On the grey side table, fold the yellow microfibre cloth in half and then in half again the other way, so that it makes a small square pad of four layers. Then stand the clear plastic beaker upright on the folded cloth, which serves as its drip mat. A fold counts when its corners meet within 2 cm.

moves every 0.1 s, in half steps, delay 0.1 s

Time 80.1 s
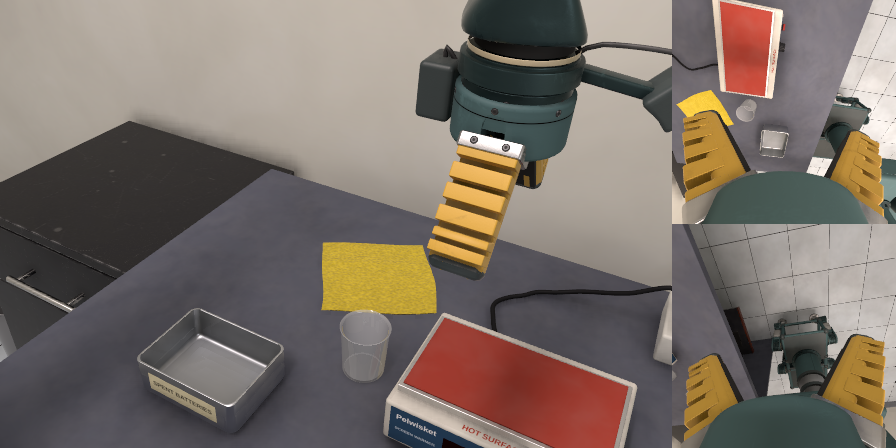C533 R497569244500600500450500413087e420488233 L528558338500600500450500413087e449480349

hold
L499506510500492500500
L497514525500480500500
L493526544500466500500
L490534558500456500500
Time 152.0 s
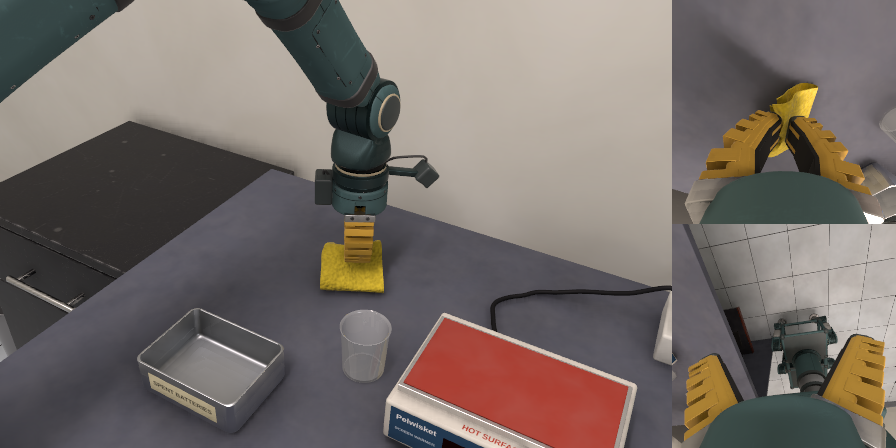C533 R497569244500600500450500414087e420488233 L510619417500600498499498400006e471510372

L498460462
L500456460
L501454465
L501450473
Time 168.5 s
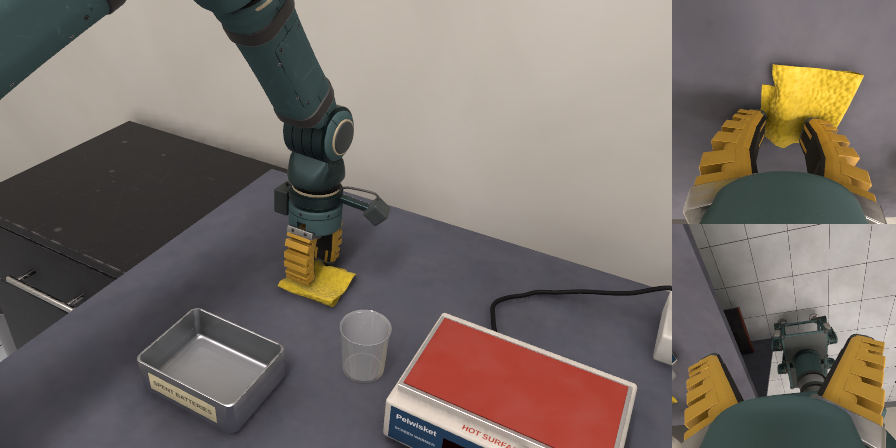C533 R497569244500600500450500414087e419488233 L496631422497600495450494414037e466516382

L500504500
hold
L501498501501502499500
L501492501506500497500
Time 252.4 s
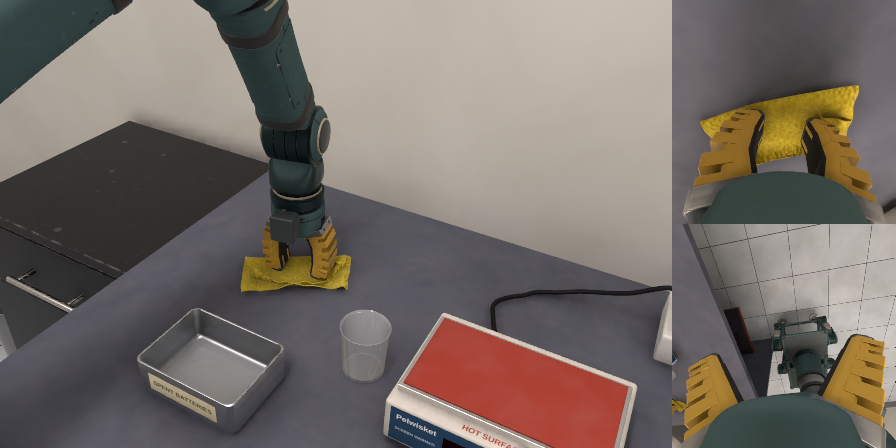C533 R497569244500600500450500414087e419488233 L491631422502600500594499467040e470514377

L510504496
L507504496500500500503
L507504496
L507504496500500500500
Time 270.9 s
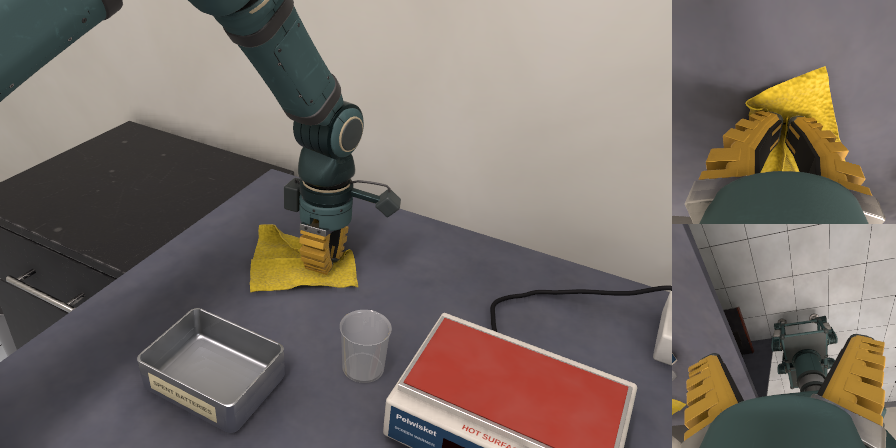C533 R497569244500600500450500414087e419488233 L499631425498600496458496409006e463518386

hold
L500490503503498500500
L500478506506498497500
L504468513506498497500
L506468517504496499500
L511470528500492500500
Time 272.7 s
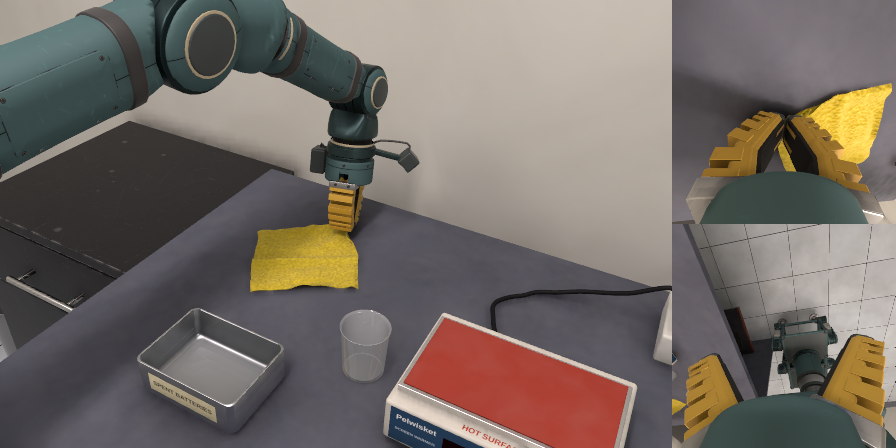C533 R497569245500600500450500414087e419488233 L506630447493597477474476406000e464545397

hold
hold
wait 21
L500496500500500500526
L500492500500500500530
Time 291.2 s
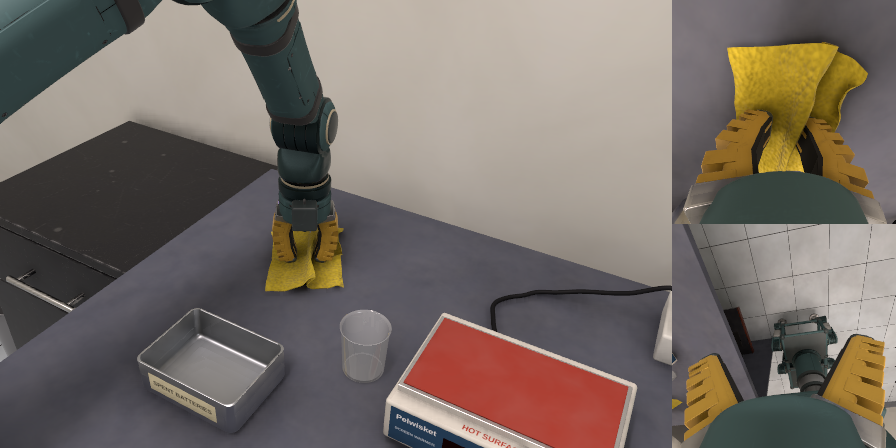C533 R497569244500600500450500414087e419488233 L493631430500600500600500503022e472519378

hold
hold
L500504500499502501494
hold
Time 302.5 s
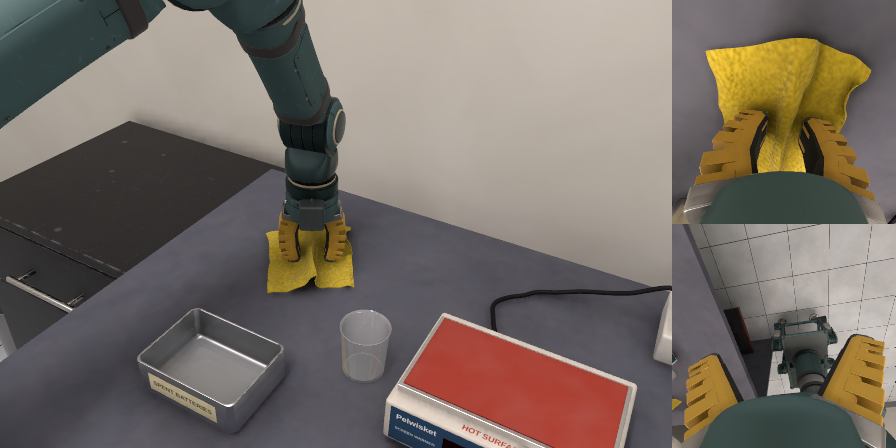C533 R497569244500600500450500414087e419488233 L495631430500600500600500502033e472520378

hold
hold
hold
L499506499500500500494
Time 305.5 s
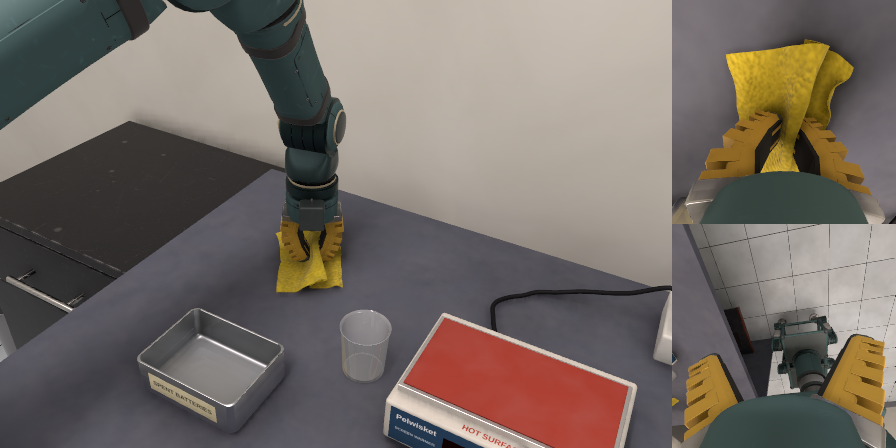C533 R497569244500600500450500414087e419488233 L495631430500600500600500502006e472519378

L500488500
L500488500
hold
hold
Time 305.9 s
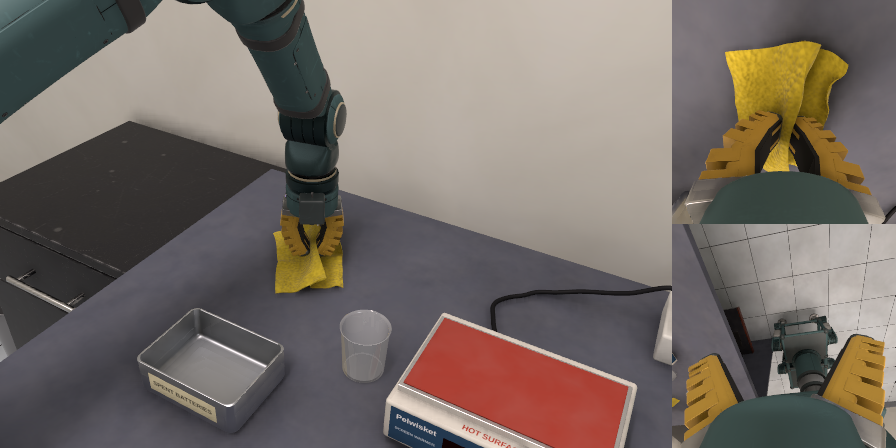C533 R497569244500600500450500414087e419488233 L495628430500600500600500502006e472518377

L500500500
hold
L500498500500500500513
hold
hold
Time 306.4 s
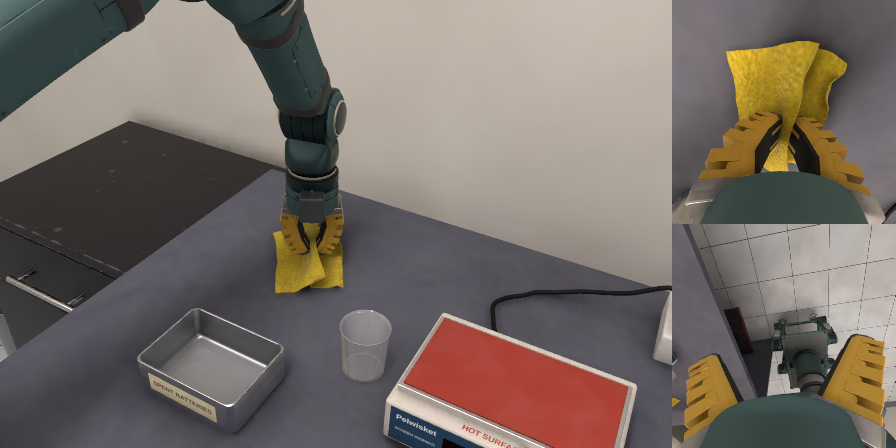C533 R497569244500600500450500414087e419488233 L495628430500600500600500502006e472518377

hold
hold
hold
L499500501500500500516
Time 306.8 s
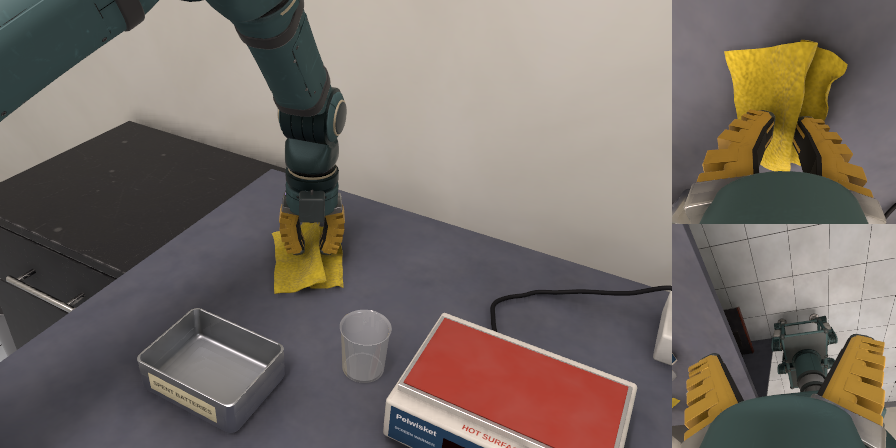C533 R497569244500600500450500414087e419488233 L495628430500600500600500502021e472518377

L497502500
L494506500
L496510499
L497512500
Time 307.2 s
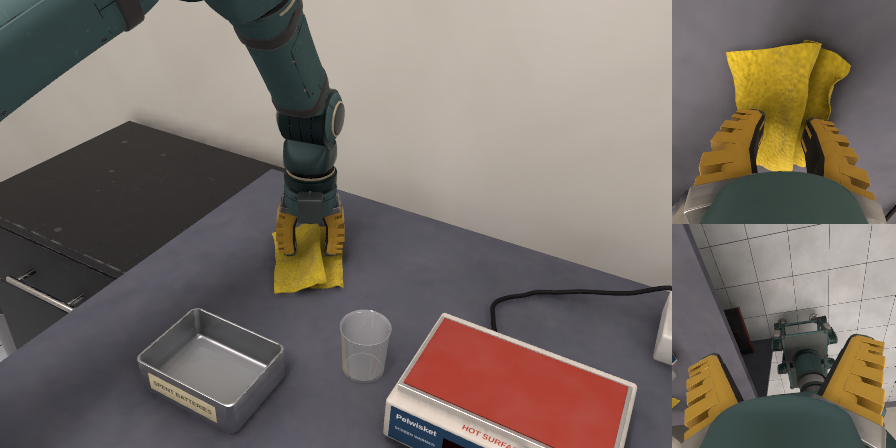C533 R497569244500600500450500414087e419488233 L494629430500600500600500502039e472518377

L500512500
L500510500
L500508500
L500506500
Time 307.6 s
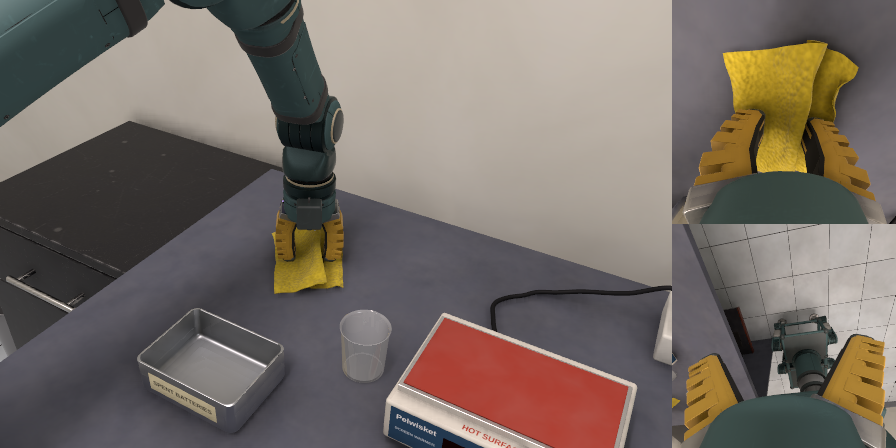C533 R497569244500600500450500414087e419488233 L494631430500600500600500502039e472519378

L500506500
hold
hold
L500506500500500500493
hold
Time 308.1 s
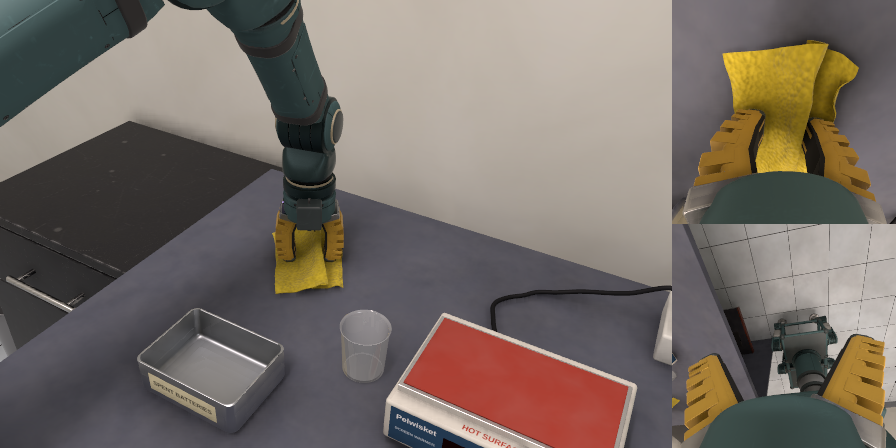C533 R497569244500600500450500414087e419488233 L494631430500600500600500502039e472519378

hold
L500506500500500500504
hold
hold
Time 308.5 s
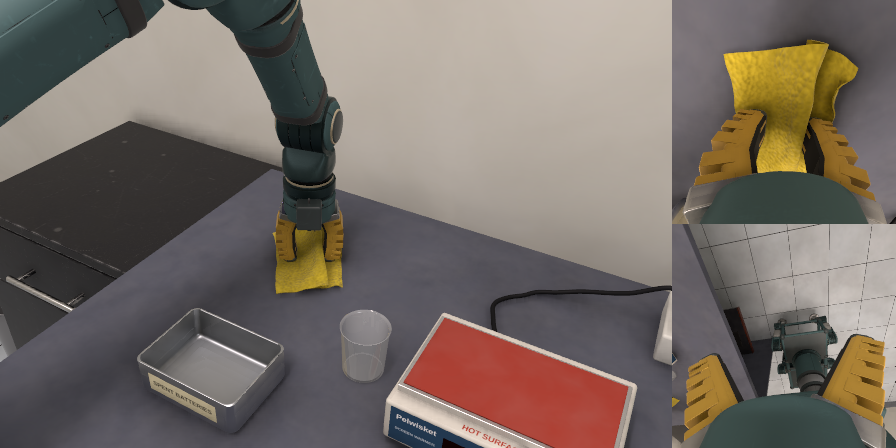C533 R497569244500600500450500414087e419488233 L494631430500600500600500502034e472519378

L500506497500500500504
hold
L500506500499500501504
hold
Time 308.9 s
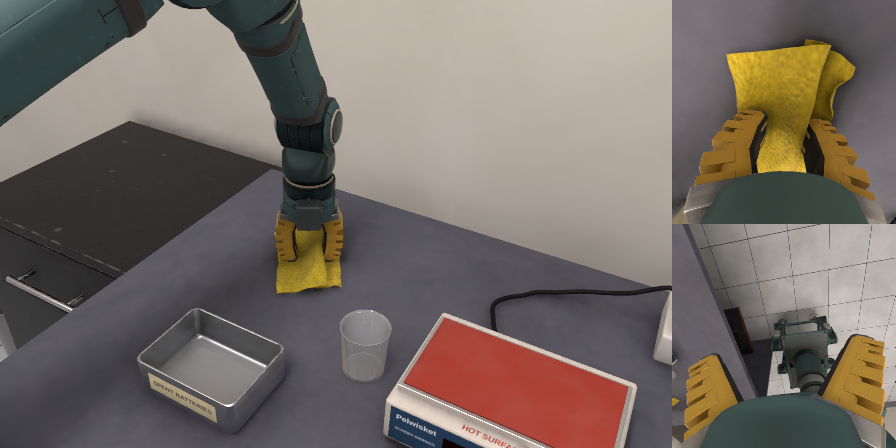C533 R497569244500600500450500414087e419488233 L494631430500600500600500502031e472519378

hold
L499506499500500500500
L499506499500500500504
hold
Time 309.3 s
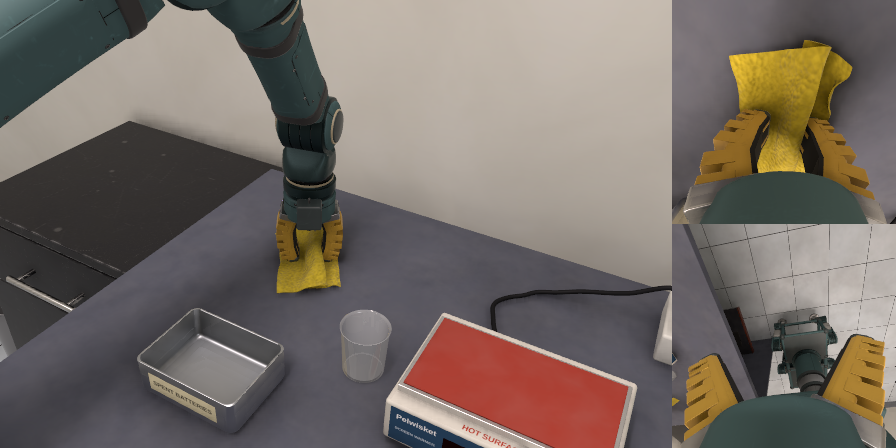C533 R497569244500600500450500414087e419488233 L494631430500600500600500502030e472519378

hold
hold
hold
hold
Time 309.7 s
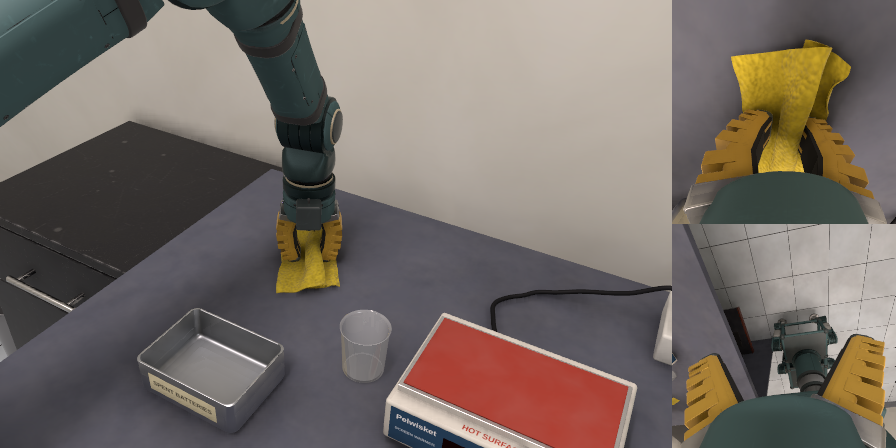C533 R497569244500600500450500414087e419488233 L494631430500600500600500502026e472519378

L501506499500500500504
hold
hold
hold
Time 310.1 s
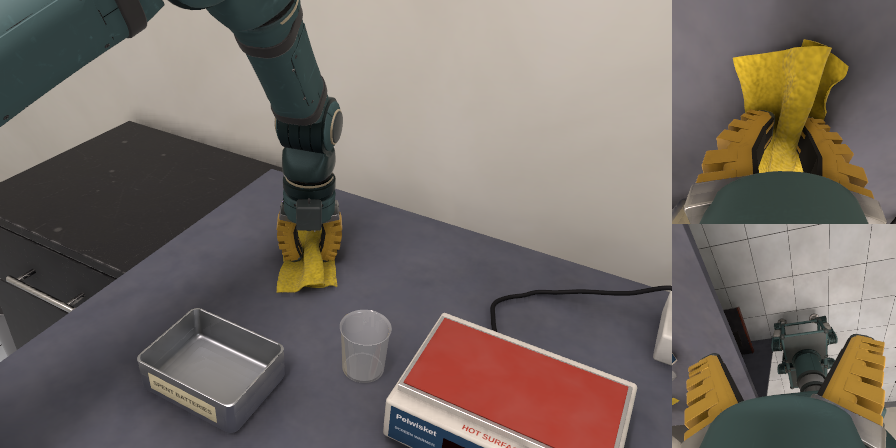C533 R497569244500600500450500414087e419488233 L494631430500600500600500502022e472519378

L499506499500500500504
hold
hold
hold
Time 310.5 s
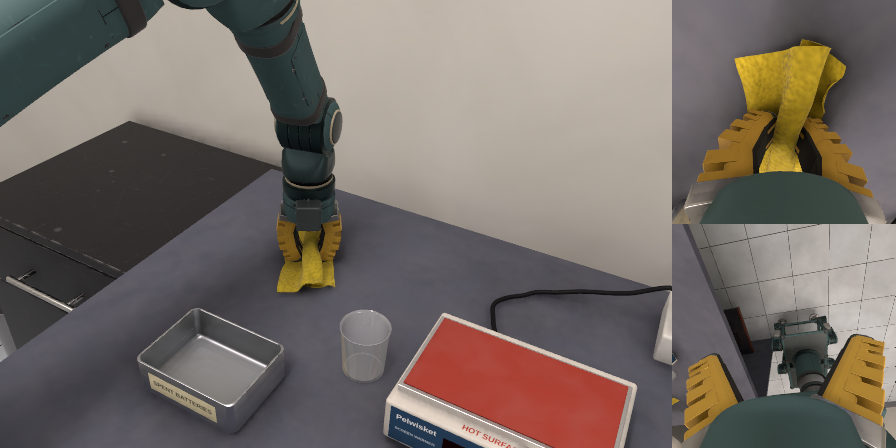C533 R497569244500600500450500414087e419488233 L494631430500600500600500502018e472519378

L501506499499500501504
hold
hold
hold
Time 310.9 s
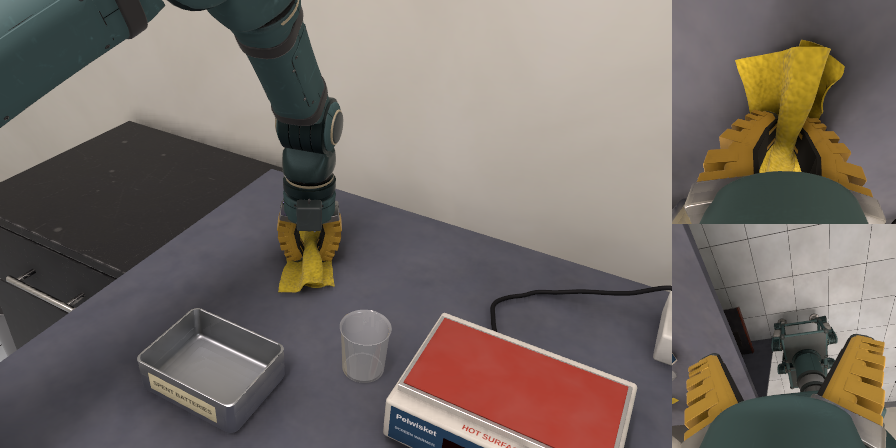C533 R497569244500600500450500414087e419488233 L494631430500600500600500502014e472520378

L500506500500500500490
hold
hold
L499504499500500500505
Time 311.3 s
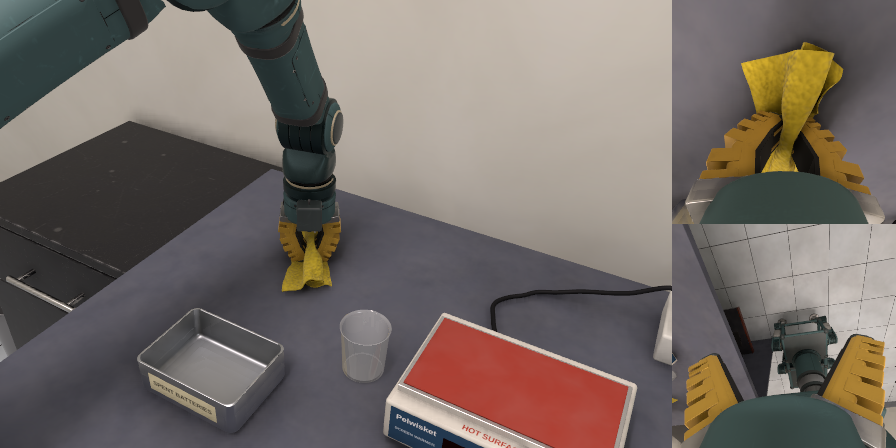C533 R497569244500600500450500414087e419488233 L494632430500600500600500502002e472520378

hold
hold
hold
hold
L501506499
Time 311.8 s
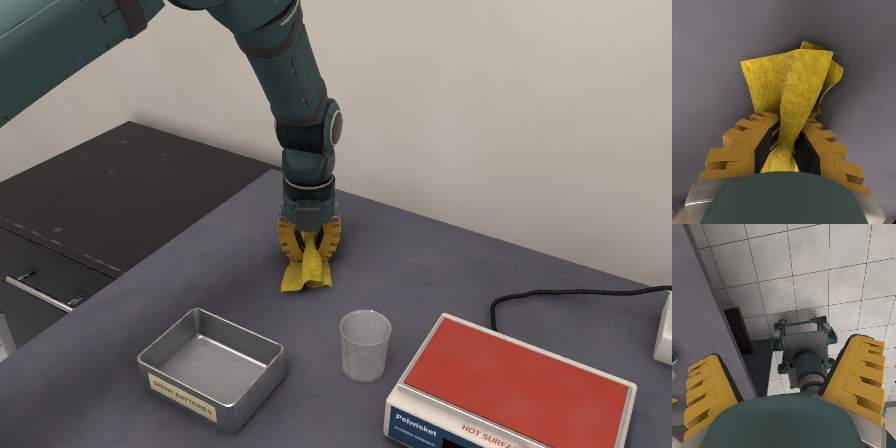C533 R497569244500600500450500414087e419488233 L494631430500600500600500502006e472520378

hold
hold
L501500499
L501496499
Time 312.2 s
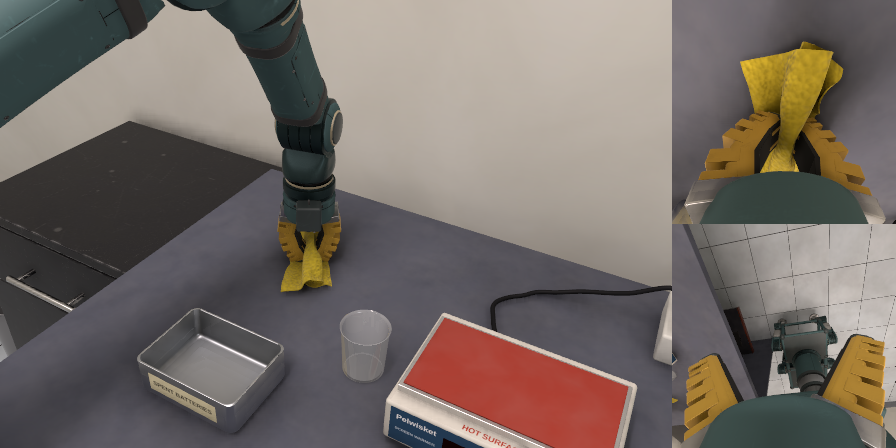C533 R497569244500600500450500414087e419488233 L494631430500600500600500502006e472520378

L500492500
L499486499
L499484499
L500484500
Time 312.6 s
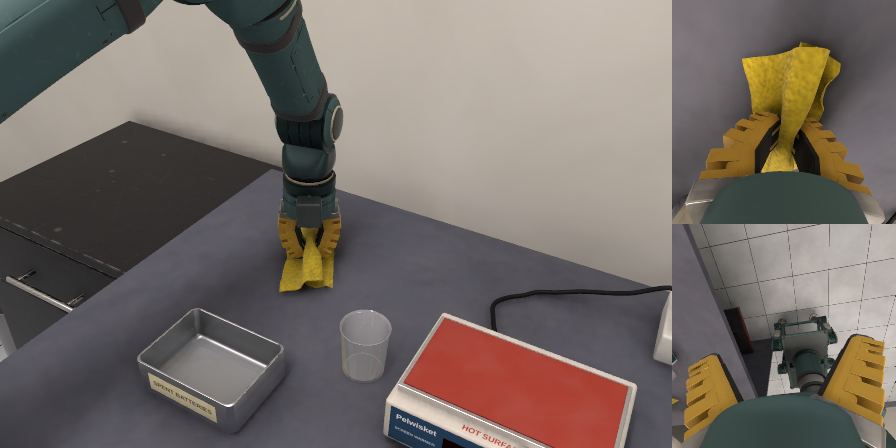C533 R497569244500600500450500414087e419488233 L494629430500600500600500502006e472518377

L501488501
hold
hold
hold
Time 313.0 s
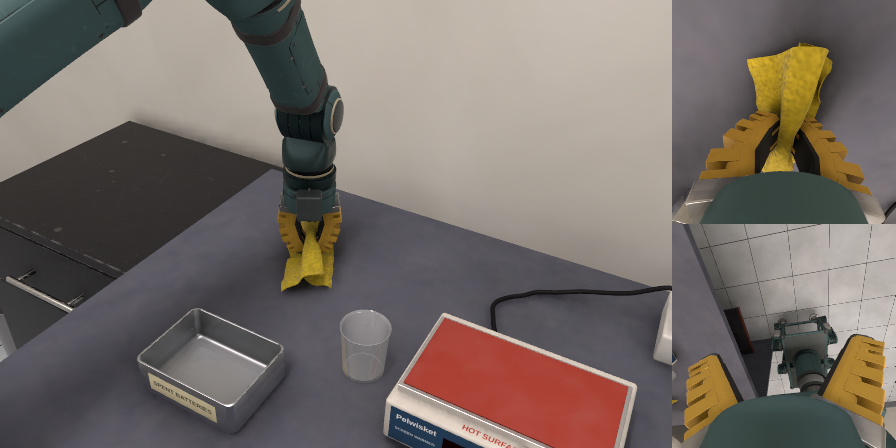C533 R497569244500600500450500414087e419488233 L494627430500600500600500502006e471517377

L503486500
L506468500
L511456500
L520458500
L527462501
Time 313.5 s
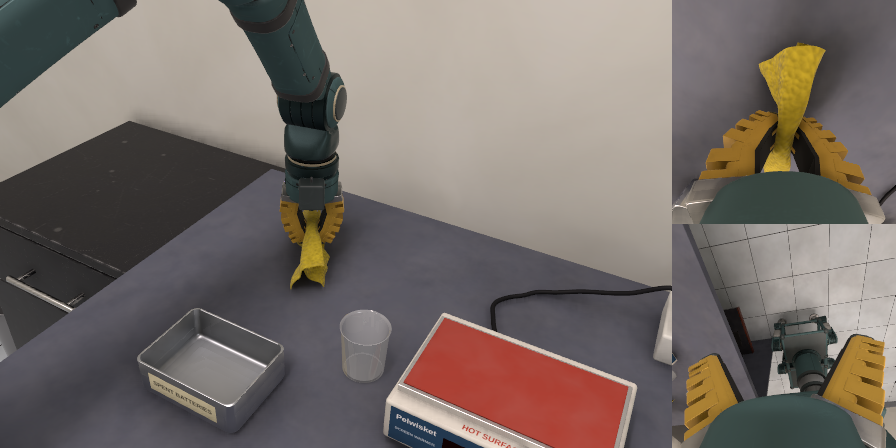C533 R497569244500600500450500414087e419488233 L496621430500600500600500502006e470513374

L527470501
L518480501
hold
hold
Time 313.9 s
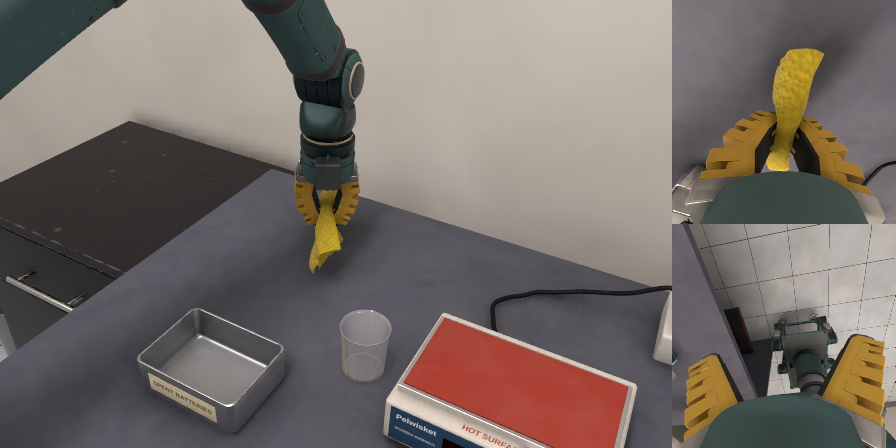C533 R497569244500600500450500414087e419488233 L500615430500600500600500502006e471512373

hold
hold
hold
hold
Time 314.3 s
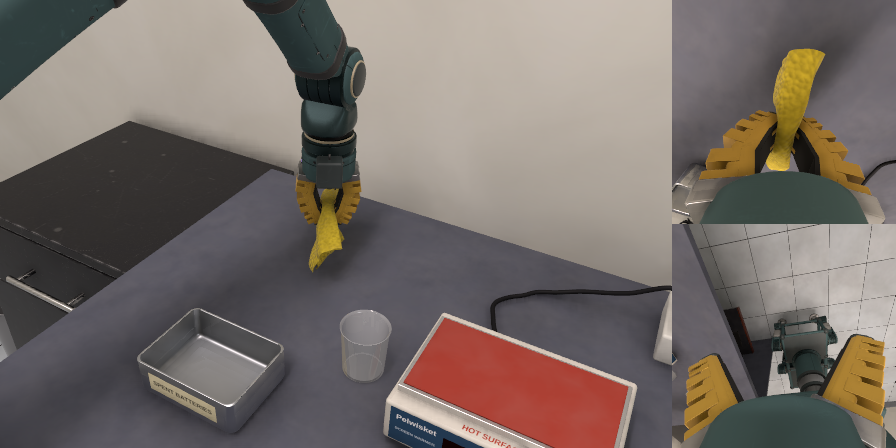C533 R497569244500600500450500414087e419488233 L500615430500600500600500502006e471512373

hold
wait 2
L499504499499500493500
L496510499500500483500
L493516499500500472500
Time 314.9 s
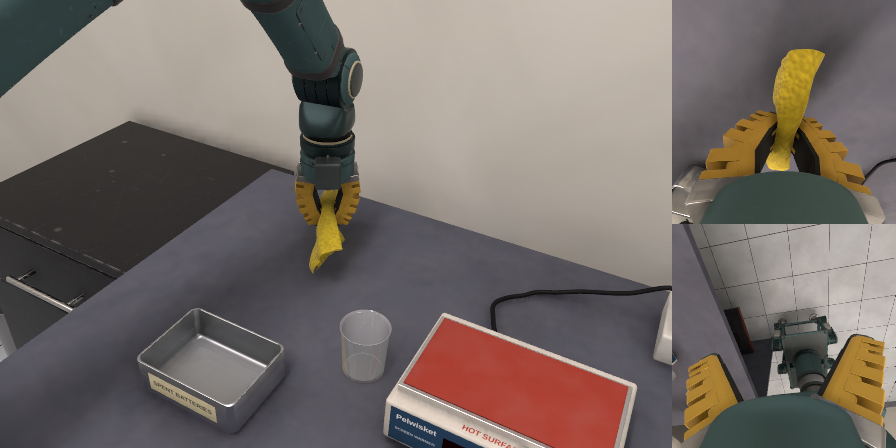C533 R497569244500600500450500414087e419488233 L500617430505600500600495502006e469511374

L492518500500500466500
L487518501500500460500
L483520500500500458500
L477518500501500456500
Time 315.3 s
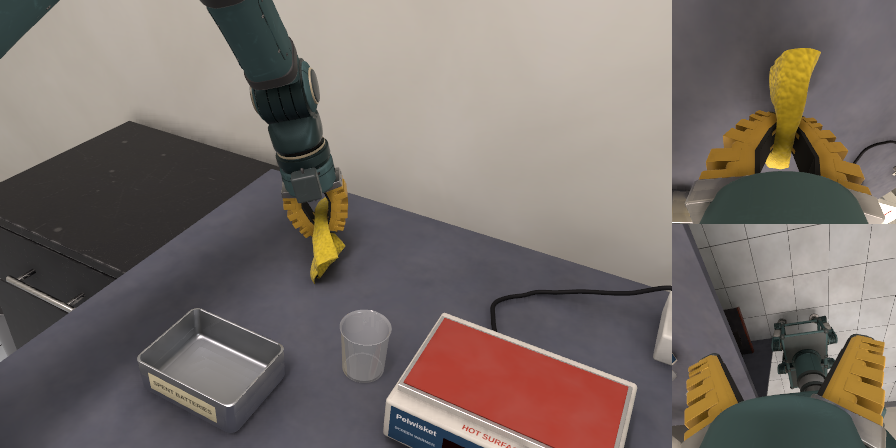C533 R497569244500600500450500414087e419488233 L497621430532595500595468502006e457508384

L475516500500500458500
L469516500500500458500
L469516500500500458500
L466516500501500456500
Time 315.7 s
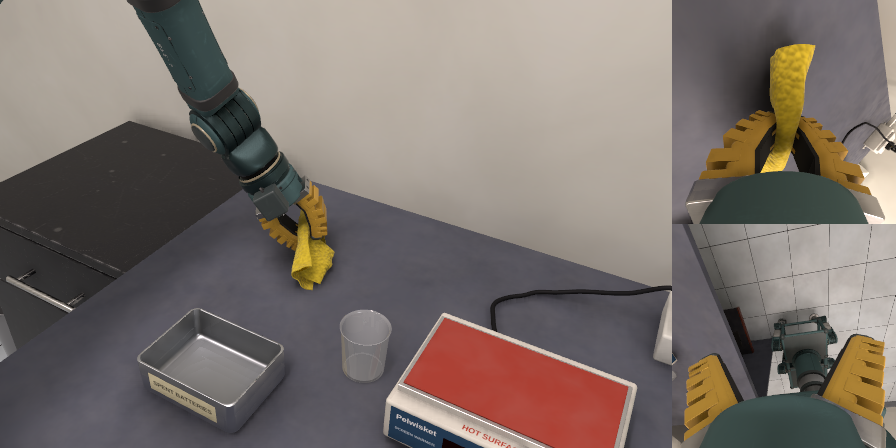C533 R497569244500600500450500414087e419488233 L492624430558582501581442502006e440510396

L465516502501500459500
L465514502501500465500
L466510500500500472500
L467510499501500476500
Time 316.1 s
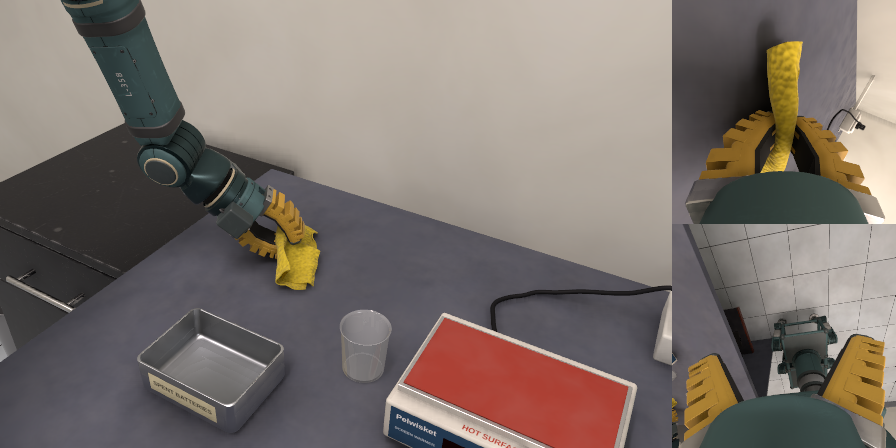C533 R497569244500600500450500414087e419488233 L484627430577564502564423502006e430516404

L470508499501500482500
hold
L494502500500500497500
hold
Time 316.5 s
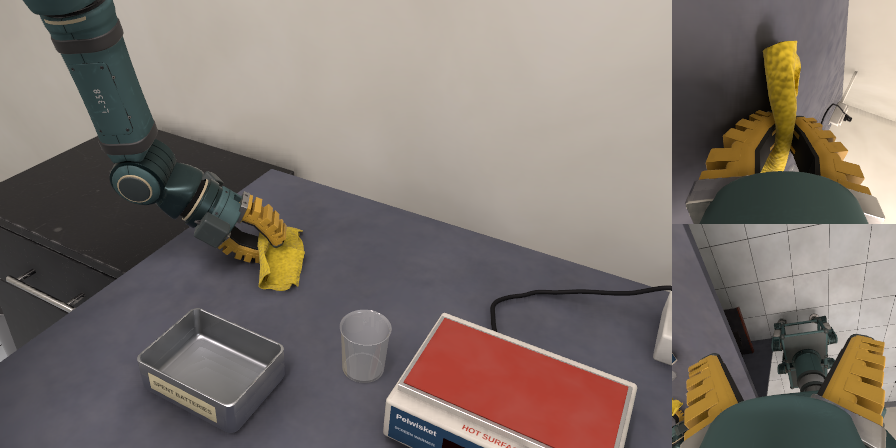C533 R497569244500600500450500414087e419488233 L480628430582558502557418501006e427519406

hold
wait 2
L500494500500500500518
L500490500
L497490500
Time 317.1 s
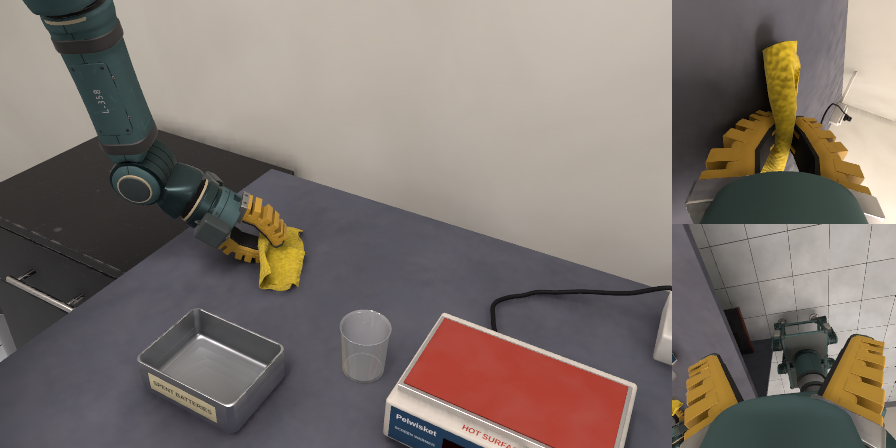C533 R497569244500600500450500414087e419488233 L480627430582557502557418501006e427519406

L492492500499500501520
L477494500500500506500e511484489
L463492500500500511505e518476482
L463482497500500520500e520460472
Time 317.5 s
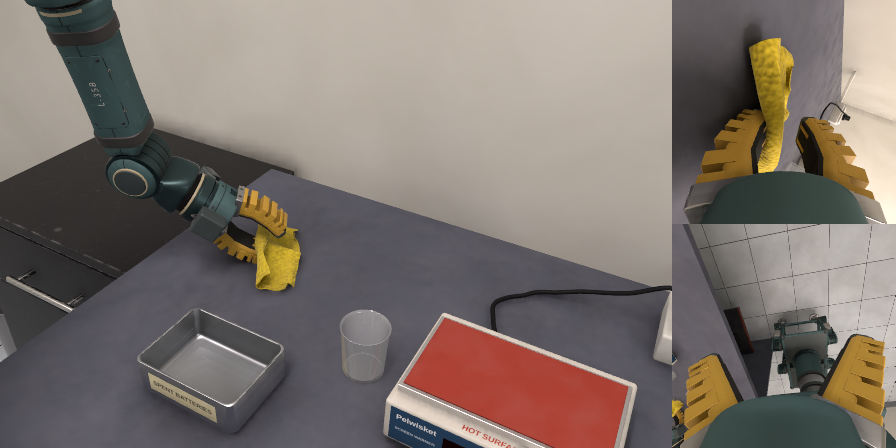C533 R497569245500600500450500414087e419488233 L477625430581559502559419501034e429515404

L467472499499500527508e513448465
L484458499499502538500
L497448500499504547506
L506450500503508548500
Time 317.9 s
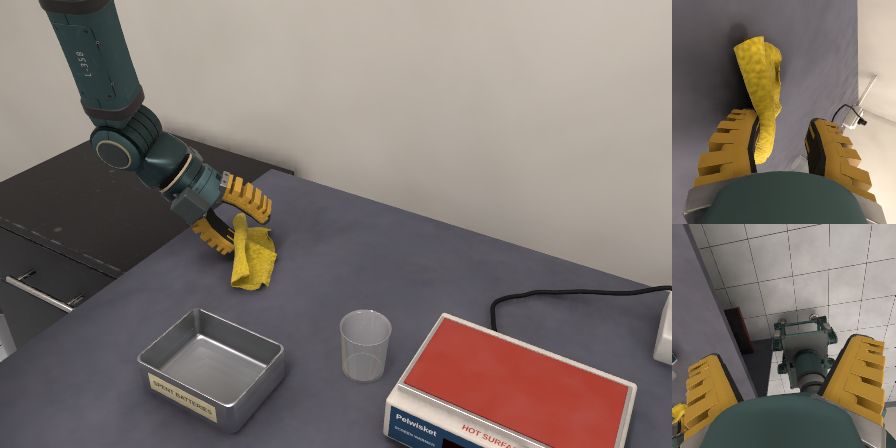C533 R497569245500600500450500414087e419488233 L472619429565576501576435502052e433503394

L504462501507518544503
L501478501511534531500
L500488503511546520504
L501494501513552515500
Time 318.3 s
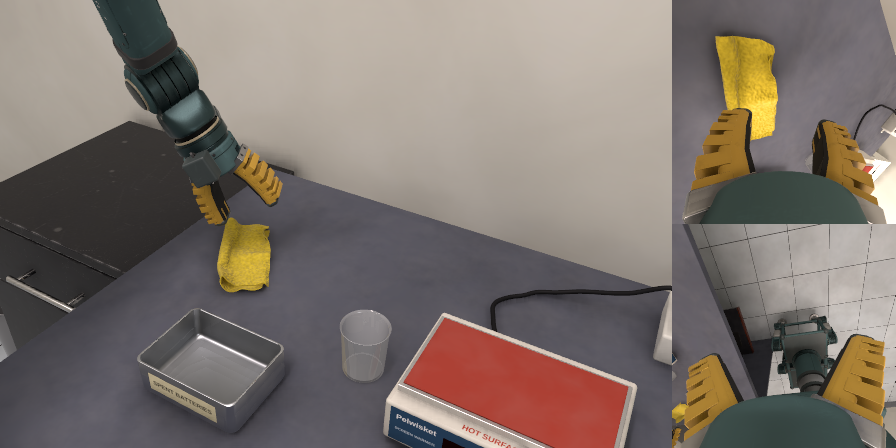C533 R497569244500600500450500414087e419488233 L472612429543590497589457484062e438497386

L501496499514554514503
L501498499513554513500
L500498500513554513504
L500500500511554514500
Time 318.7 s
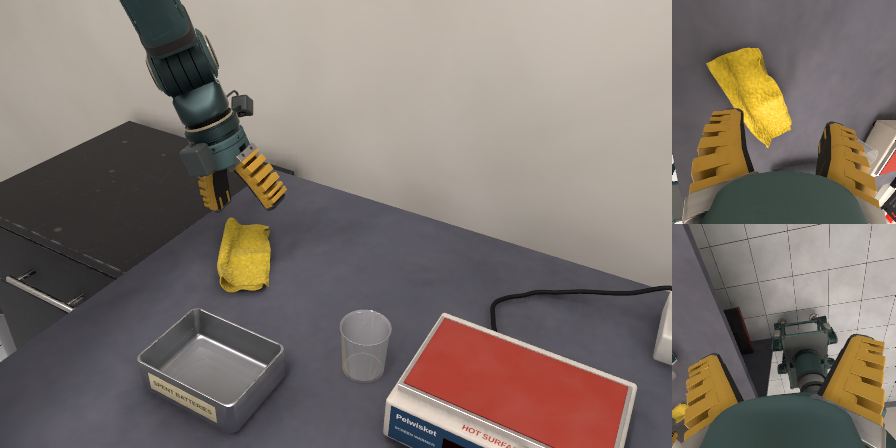C533 R497569244500600500450500414087e419488233 L473611429531595491579469447071e440497385

L500498500514554514504
L500500500514554514500
L500500500514554514504
L501500499511554514500
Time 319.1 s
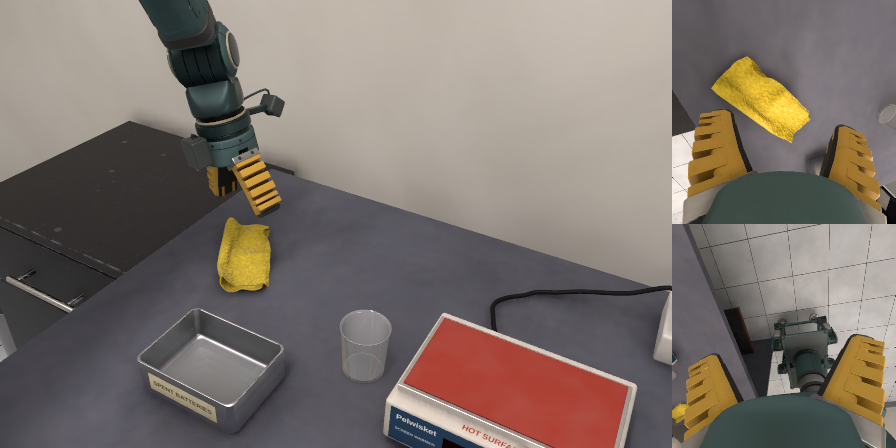C533 R497569244500600500450500414087e419488233 L473610429518598491554483418080e443498384

L500500500511554514504
L500500500513552513500
L500500500513548513500
L500500500510538510500
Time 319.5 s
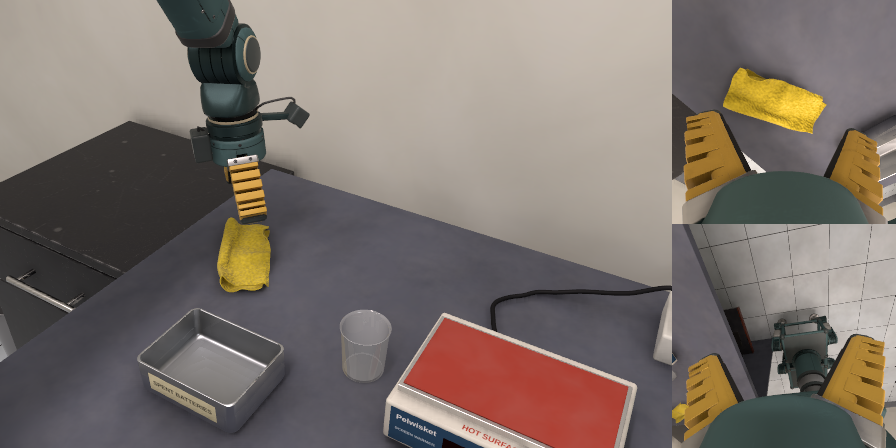C533 R497569244500600500450500414087e419488233 L473610429505600496520495402085e446497382

L500500500509530508500
L500500500504516504500
L500500500501506501500
L500500500
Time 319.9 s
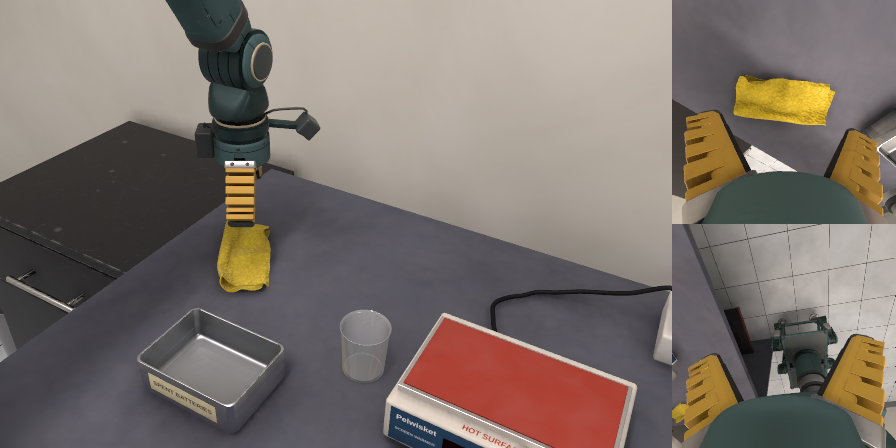C533 R497569244500600500450500414087e419488233 L473610429500600500502500400085e447497381

hold
L500502500500500500491
L497520500
L493542499500498500474
L490562496
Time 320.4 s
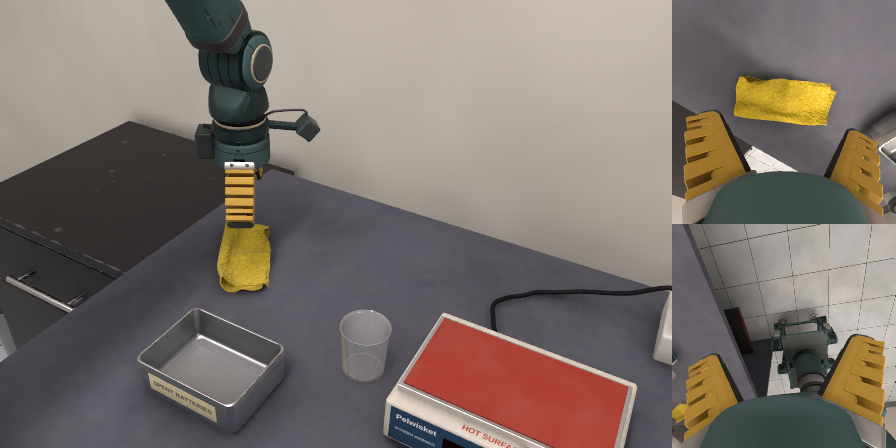C533 R497569244500600500450500414087e419488233 L472613429500600500502500400083e448499383

L490572496500500500481
L492564497
L496548499
L499538499
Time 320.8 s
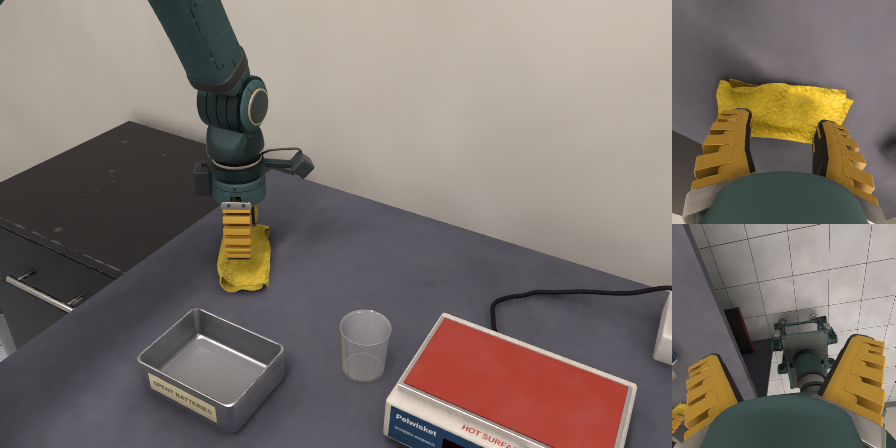C533 R497569245500600500450500414087e419488233 L471626429500600500502500400058e451507388

L500532500
L500520500
hold
hold
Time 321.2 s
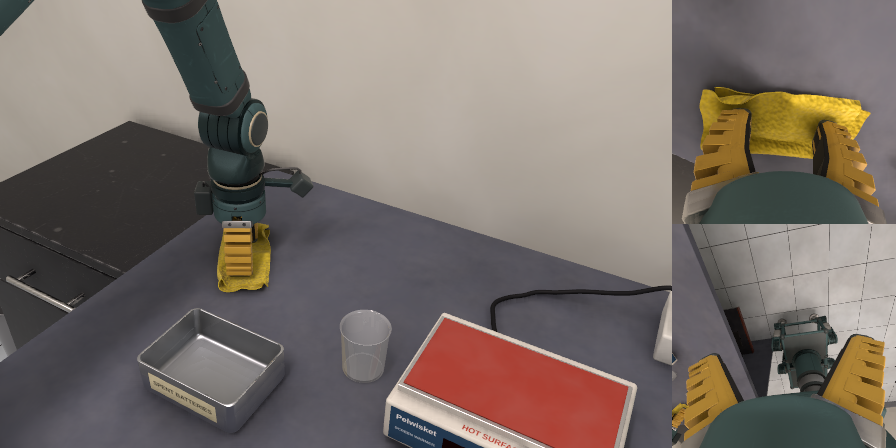C533 R497569244500600500450500414087e419488233 L471631429500600500502500400058e452510390

hold
L500496500
L500486500
L497480500
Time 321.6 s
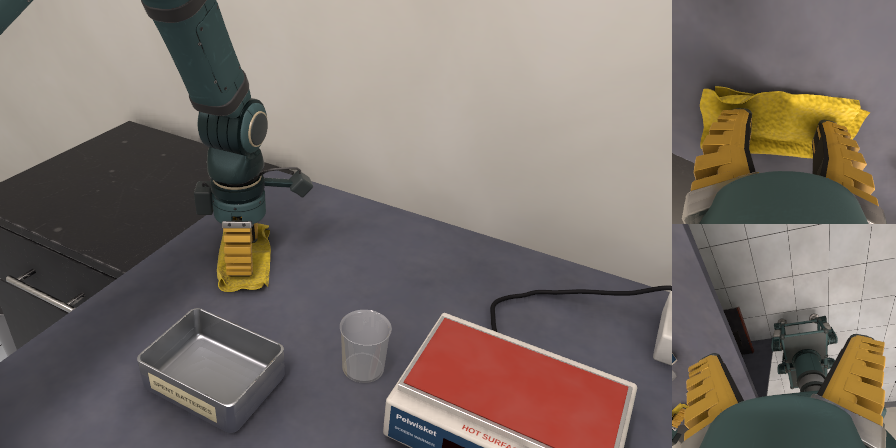C533 R497569244500600500450500414087e419488233 L470631429500600500502500400058e451510390

L494478500
L492488500
L489500500
L490512499
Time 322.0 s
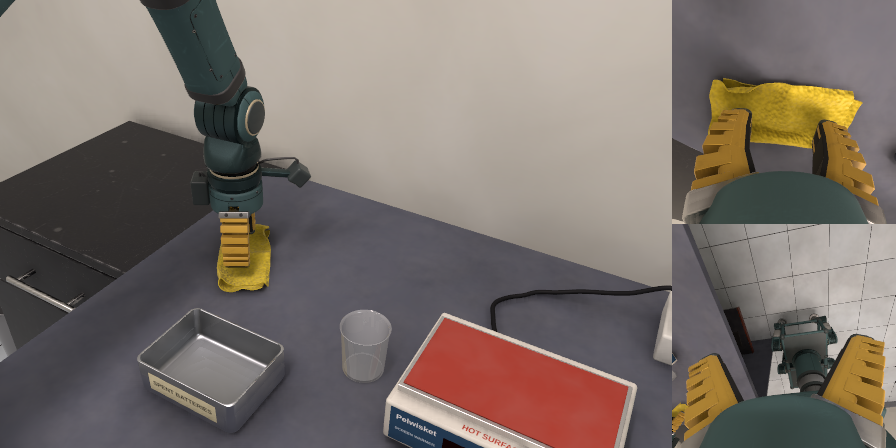C533 R497569244500600500450500414087e419488233 L469628429500600500502500400058e450507389

L492516500
L494516500
L496512501
L497510500
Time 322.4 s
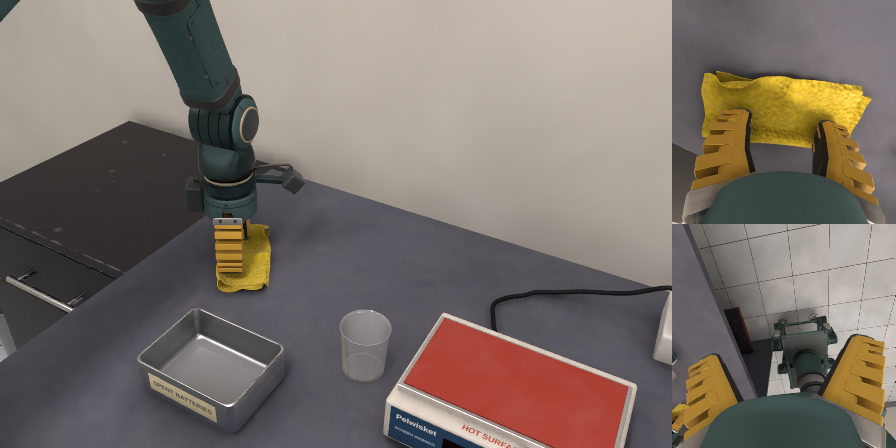C533 R497569244500600500450500414087e419488233 L468631429500600500502500400058e450509390

L500508500
L500504500
hold
hold
